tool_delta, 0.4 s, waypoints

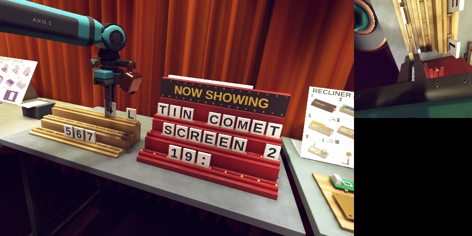R -224 205 702, -1 100 1, 33 0 95, 7. Camera 400, 3 32 95, 100 -9 0

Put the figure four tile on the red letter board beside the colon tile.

R335505493500499500493
